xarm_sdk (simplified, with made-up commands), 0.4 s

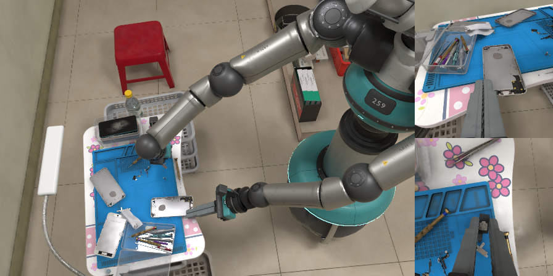R 394 -451 508, -32 -22 -92, -61 80 2, 14. L 486 -251 513, 62 -62 -49, -71 -71 -1, 1. Camera 706 80 1622, -35 -36 -87, -67 74 -5
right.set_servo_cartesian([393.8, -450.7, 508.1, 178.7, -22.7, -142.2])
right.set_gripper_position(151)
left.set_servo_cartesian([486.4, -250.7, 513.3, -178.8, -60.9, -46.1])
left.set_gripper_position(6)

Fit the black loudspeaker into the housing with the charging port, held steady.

right.set_servo_cartesian([399.4, -441.5, 526.1, 180.1, -21.6, -148.5])
right.set_gripper_position(5)
left.set_servo_cartesian([486.8, -251.0, 512.8, -178.9, -60.8, -46.1])
left.set_gripper_position(4)
